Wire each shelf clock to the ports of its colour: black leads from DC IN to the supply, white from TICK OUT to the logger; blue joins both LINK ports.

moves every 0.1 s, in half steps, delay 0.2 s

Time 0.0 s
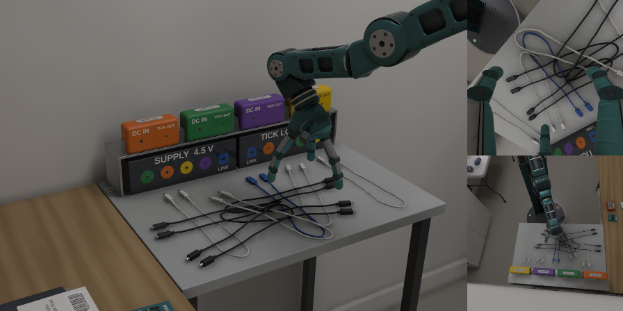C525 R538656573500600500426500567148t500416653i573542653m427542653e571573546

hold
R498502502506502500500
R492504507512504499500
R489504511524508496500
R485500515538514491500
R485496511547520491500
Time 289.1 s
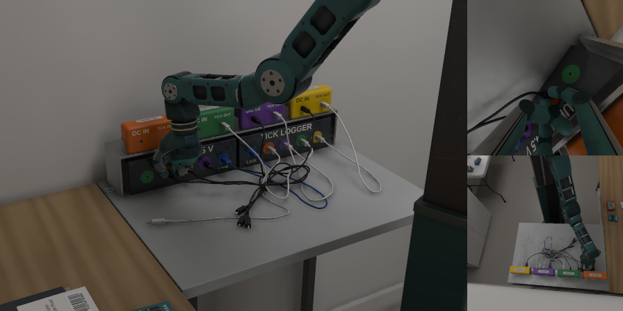C525 R460670597472586543453448572019t500529606i512507652m490506651e521594551

hold
hold
hold
hold
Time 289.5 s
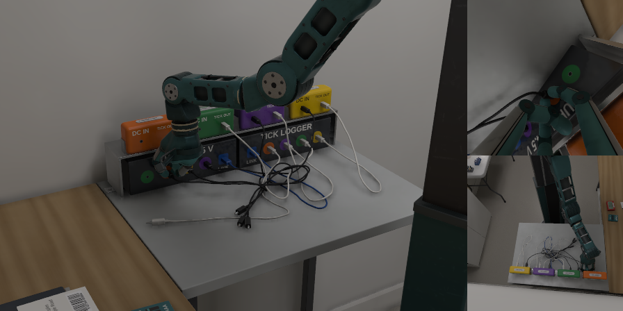C525 R460670597472585544453448571019t500529606i512507652m490506651e522594550

hold
Ri503502499m500500498
Ri510506498m490506498
Rt500501501
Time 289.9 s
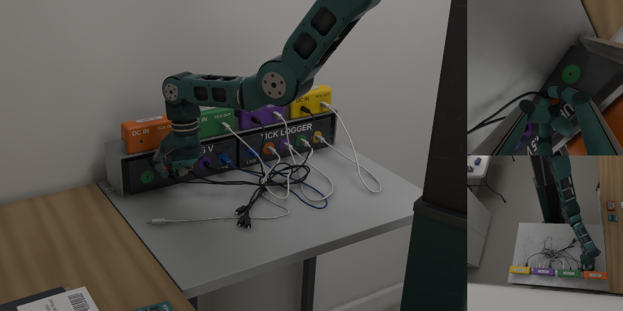C525 R460670597472585544453448571020t500529606i513507652m490506651e522594550

Ri511507499m490506498
Ri503502501m493504501
Ri498499502m498501503
R500500500m501499504
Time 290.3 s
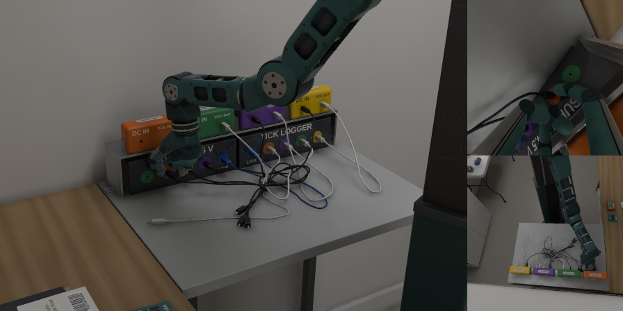C525 R460670596471585544453448571036t500530607i523513650m480511648e522595550

Ri496498501
hold
Rm502499500
hold
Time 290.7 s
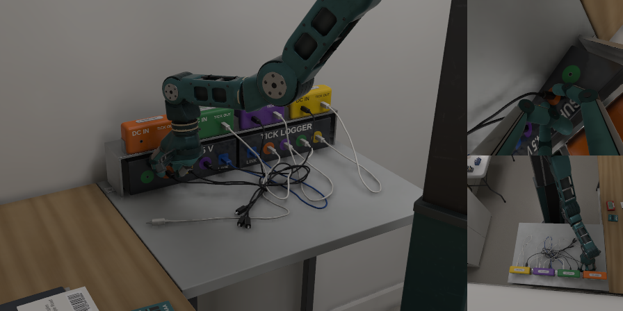C525 R460670596472585544453448571033t500530607i519511652m480511652e522595550

hold
R507484485500504500500
R516466471
R531464454502490502500
R543470447502472502500
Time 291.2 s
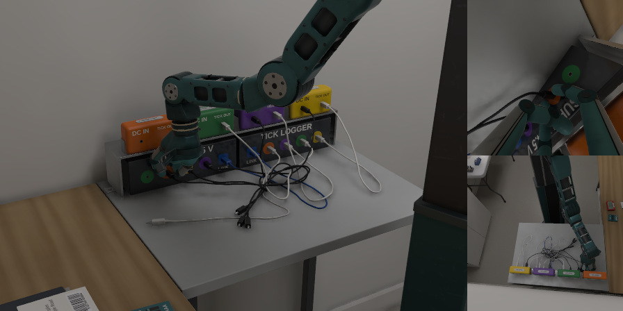C525 R460669596472585544454448572032t500530607i519511652m481511652e523595549

R552480442502454502500
R552486444502444502500
R553492448502440502500
R549492455502440504500
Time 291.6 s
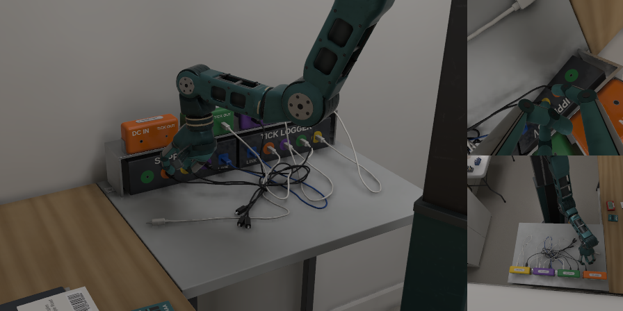C525 R468662585464584539443446562032t500530607i519511652m481511652e535603540

R545496461502440502500
R540500467502440502500
R534502476500440502500
R533504482500440502500
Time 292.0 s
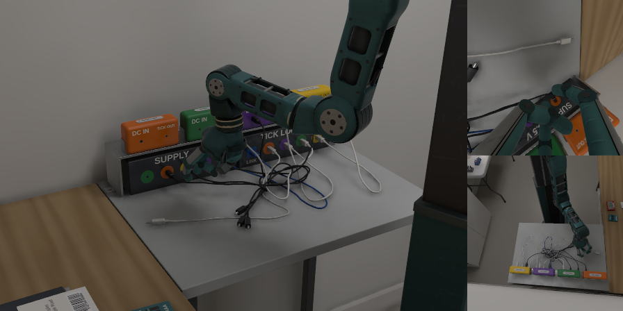C525 R478661575448583521423444532032t500530607i519511652m481511652e549606532

R531506484500440502500
R531506482500440502500
R529504482500440502500
R531504480500440500500
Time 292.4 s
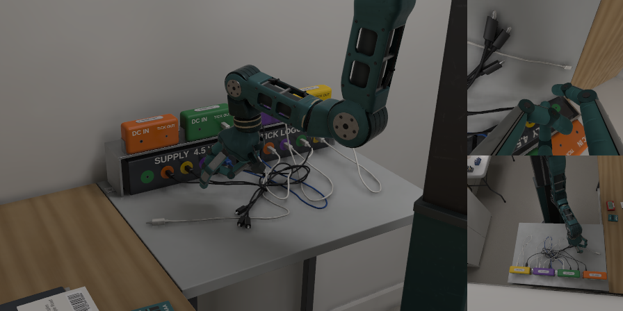C525 R485662569443582495418443493032t500530607i519511652m481511652e555607529

R531504482500440500500
R531506482500440502500
R527508484498440502500
R525508486498440500500
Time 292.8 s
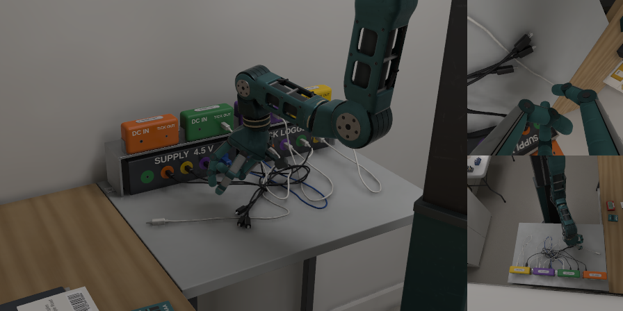C525 R491662565448582474427442463032t500530607i519511652m481511652e556607529

R522510493500440500500
R520514497500440500500
R518516501500440500500
R518516501500440500500
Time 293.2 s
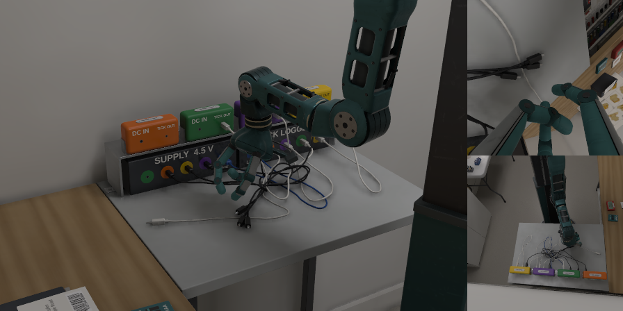C525 R498664562466581452453441434032t500530607i519511652m481511652e554607531

R518516499500440500500
R516514499502444500500
R512512497502456500500
R508510499500468500500
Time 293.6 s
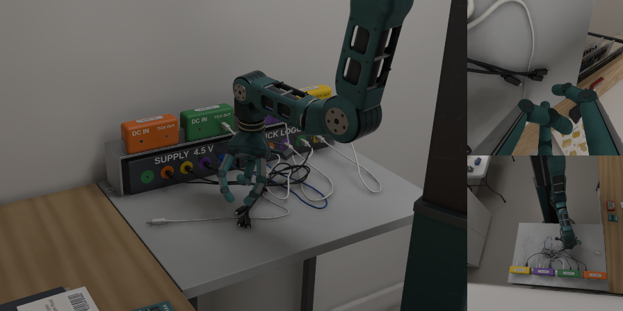C525 R501667562486581442481441422032t500530607i519511652m481511652e552607534

hold
R502502500500494500500
hold
hold
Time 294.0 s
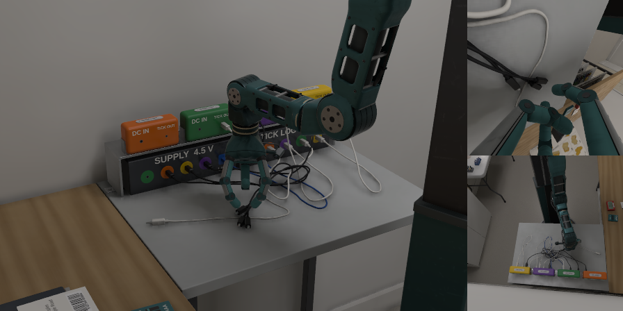C525 R504669561501581441500441419032t500530607i519511652m481511652e550606535

hold
hold
R507510485502502502500
R512522473504502502500
R514530465506500502500
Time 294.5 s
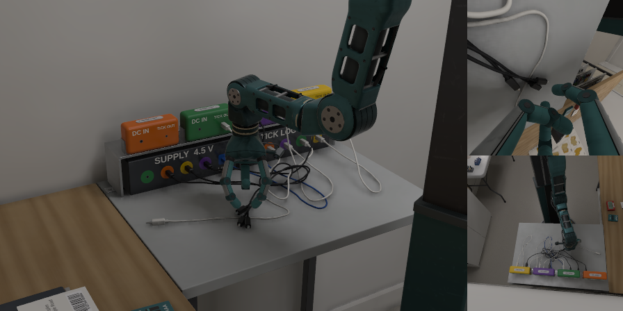C525 R504669561501581441501441419032t500530607i519511652m481511652e550606535

R512530469
R509530481
R502528496502500500500
R498522506
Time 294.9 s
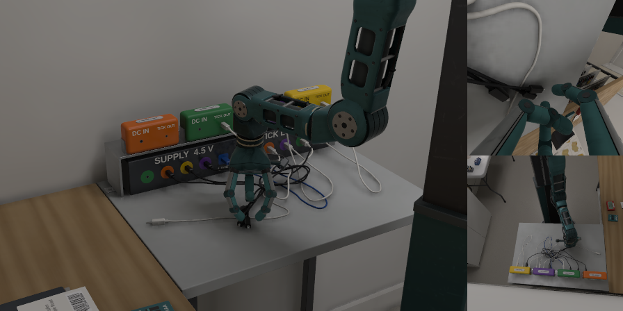C525 R507676555500583444501444417032t500530607i519511652m481511652e555607529

R495514510
R491506513
R489502511
R493502509i498499500
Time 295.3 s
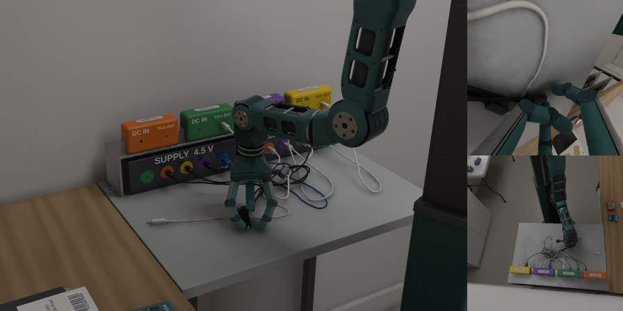C525 R506680556500583444501444417033t500530607i520511653m481511652e554607531

R499502508i497498500m500500501
R503500514i495497499
R505500518i494496499
R503500520i494496498
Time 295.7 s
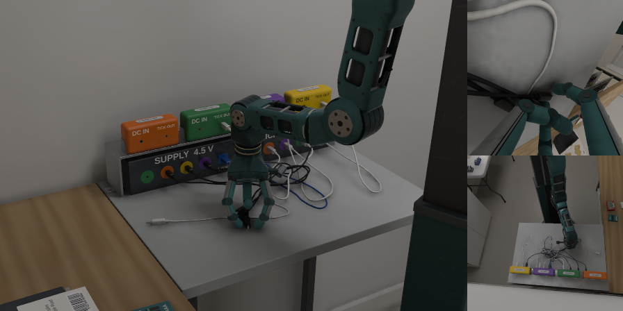C525 R505679557500583444501444417033t500530607i520512653m481511653e552607532

R499500518m502499499
R497500512i498499498m501499499
R498500506i502501499
Ri506504500m500500499
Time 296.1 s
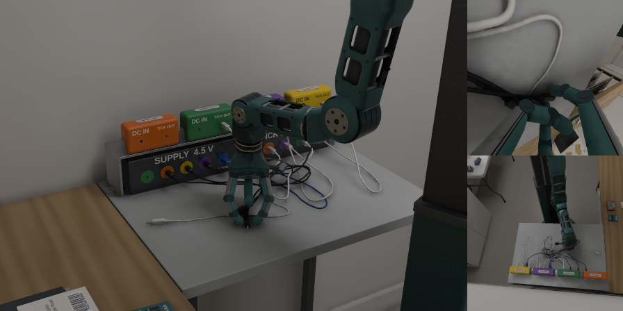C525 R505679561500583444501444417029t500530607i515509652m481511653e551607534

Ri505503501
hold
Ri500500501
hold
